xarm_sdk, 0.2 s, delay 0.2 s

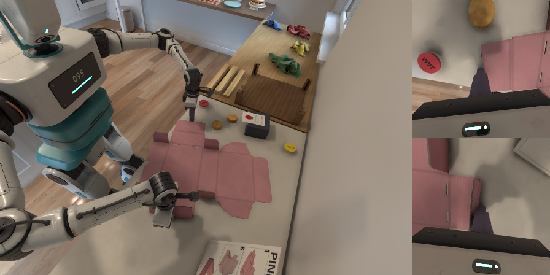R 526 -246 15, 0 0 -100, 13 -99 0, 0. L 458 266 12, 0 1 -100, 13 -99 -1, 0. Base. Camera 652 -439 740, -9 63 -77, 97 24 8
right.set_servo_cartesian([526.3, -246.5, 15.2, -179.9, 0.0, 7.3])
right.set_gripper_position(0)
left.set_servo_cartesian([458.0, 266.0, 12.1, -179.5, 0.0, 7.7])
left.set_gripper_position(0)
base.move(0.0, 0.0, 0.0)

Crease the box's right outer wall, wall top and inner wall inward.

right.set_servo_cartesian([525.0, -233.0, 48.6, -176.3, 0.1, 7.7])
right.set_gripper_position(3)
left.set_servo_cartesian([458.4, 263.5, 12.0, -180.1, 0.0, 7.6])
base.move(0.0, 0.1, 0.0)
